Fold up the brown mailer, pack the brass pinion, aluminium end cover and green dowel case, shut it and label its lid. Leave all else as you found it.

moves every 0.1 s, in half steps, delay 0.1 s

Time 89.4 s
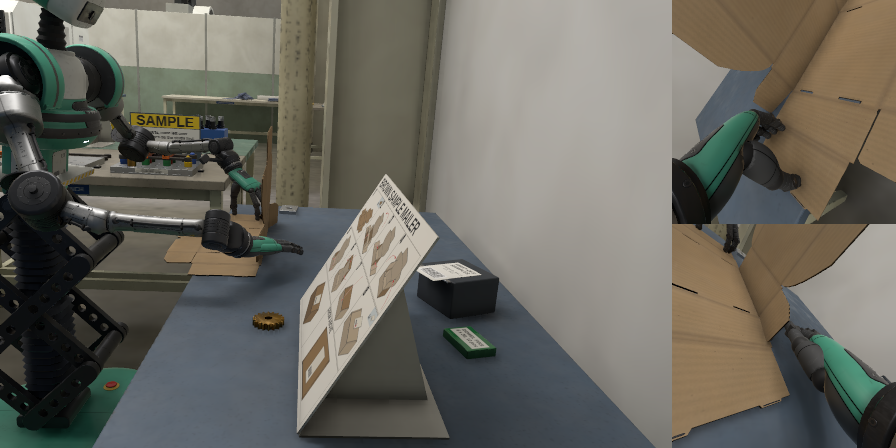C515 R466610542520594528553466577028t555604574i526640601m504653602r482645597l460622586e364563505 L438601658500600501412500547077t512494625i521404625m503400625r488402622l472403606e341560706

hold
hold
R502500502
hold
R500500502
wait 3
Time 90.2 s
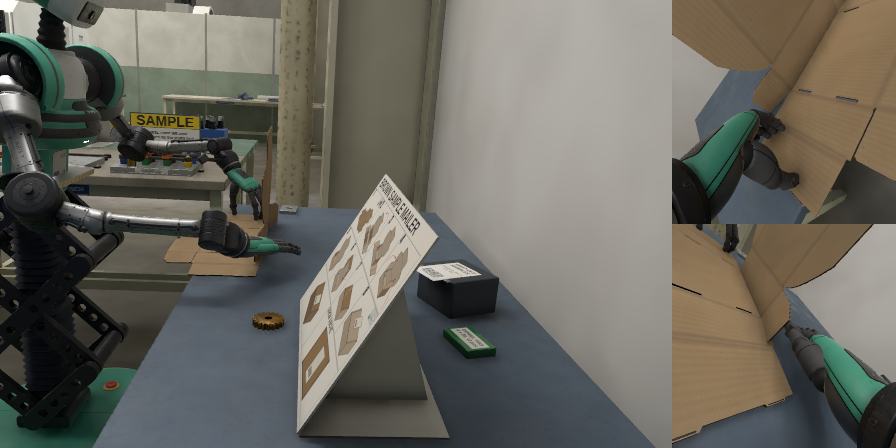C515 R465610542520594528554465577028t555604574i526640601m504653602r482645597l460622586e363563504 L437601658500600501412500547074t511491625i521404625m503400625r488402622l472403606e340560706

R487506482500502500500 L500504502500496502500
R472514459 L514480500499490504500
R463520445502504498500 L536472502501478506500
R464520447502504498500 L550476502503468509500t500503499i500499500
R473522465 L550490502502466511500
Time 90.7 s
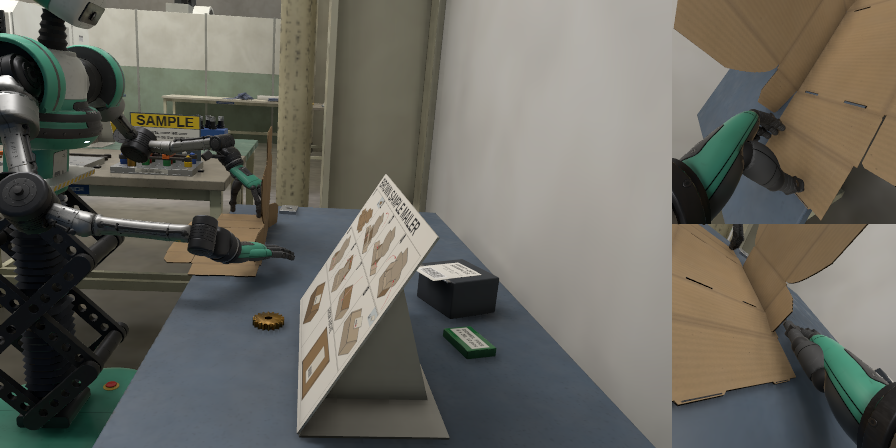C515 R461612536521594528555465576028t555604574i526640601m504653602r482645597l460622586e358564501 L440599659497600501409497541083t515501625i521404625m504403625r488402622l472403606e344561705

R486514486500502500500 L532496501503478507500
hold
hold
L498500500
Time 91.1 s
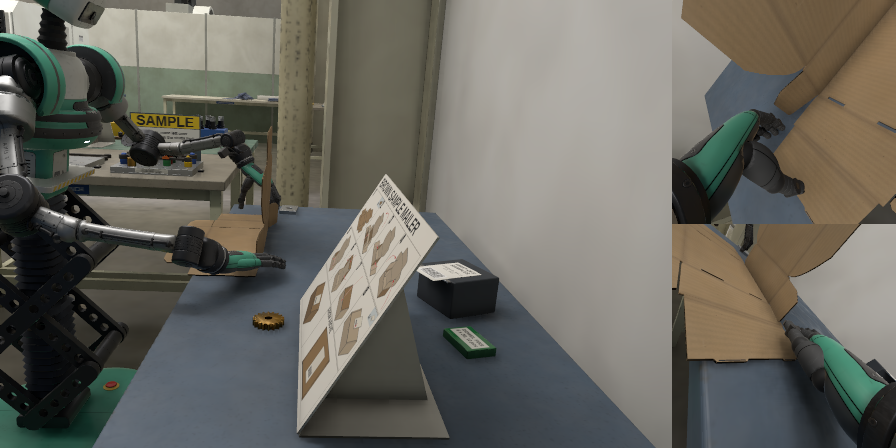C515 R457615531522593528556464575028t555604574i526640601m504653602r482645597l460622586e354564500 L447597659492600502404491526085t515503624i521403625m504403625r488402622l472403606e352562700

R500502500
hold
hold
hold
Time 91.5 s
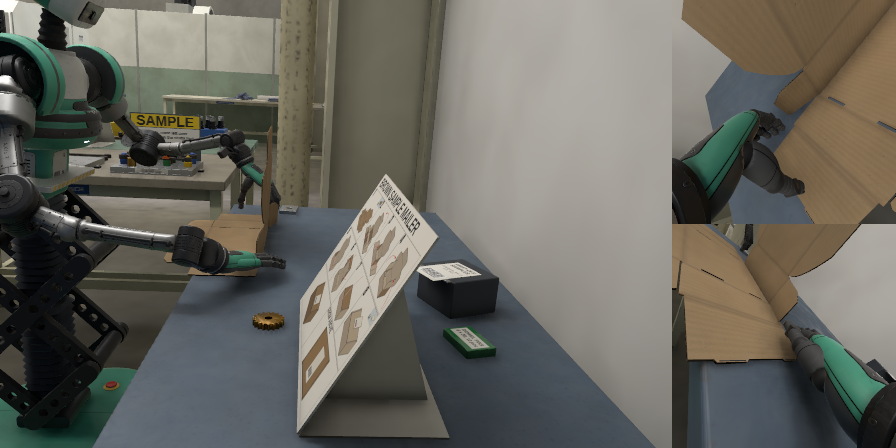C515 R457615531522593528556464575028t555604574i526640601m504653602r482645597l460622586e355564500 L447597659492600502404492526085t515503624i521403625m504403625r488402622l472403606e351562700

R498504500 L508500501500494502500
R494508497 L514502502501488504500
R492516497 L514514500
R492520499 L504526501
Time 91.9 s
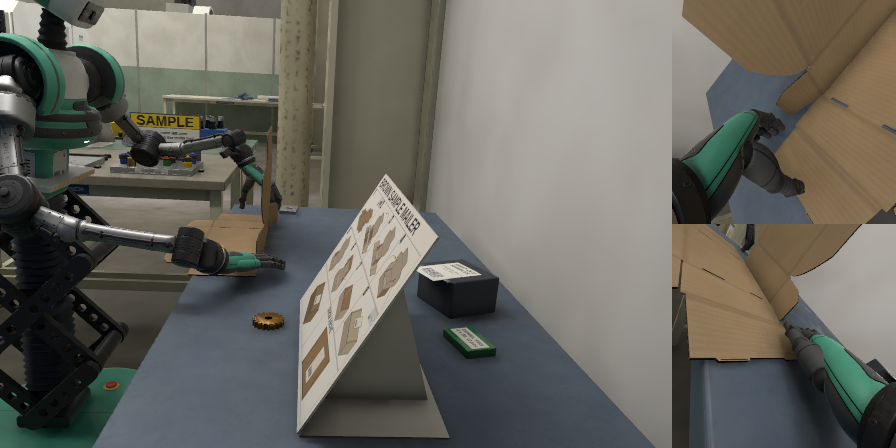C515 R457616530522593528556464575028t555604574i526640601m504653602r482645597l460622586e354565500 L448598659490599502403490521085t515503624i521403625m504403625r488402622l472403606e354563698

R486514500 L492522501
R480504501 L484510499
R474500500500502500500i501503496 L480502499
R474502500 L480502499m501500500
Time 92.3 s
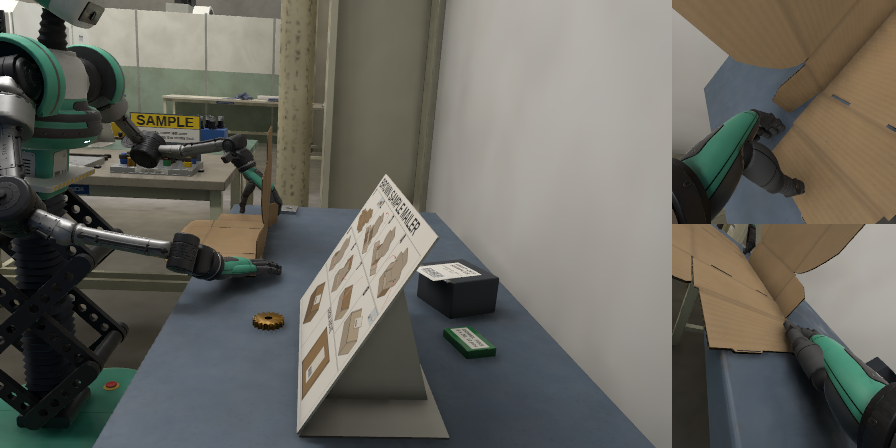C515 R454618530522593529556464575029t555604574i526641600m504653602r482645597l460622586e351565499 L447601659490599502403490521085t515503624i521403625m504403625r488402622l472403606e351563698

R476502498i502503495 L480500499500502502500
R476500500i502503495 L480500501
R476500500 L480500499i500501500
R476500500i501502495 L482500499
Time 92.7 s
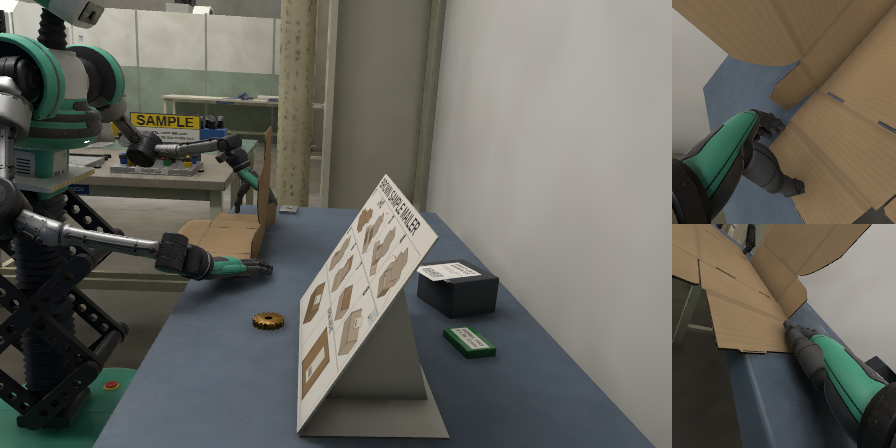C515 R449619530522593528557464574029t555604574i527642599m504653602r482645597l460622586e347565498 L443601659490599502403490522086t515503624i521402625m504403625r488402622l472403606e349563700

R484500499500502500500i501502495 L488502500
R494500499i500501497 Li500501501m500501501
Ri500500501
hold
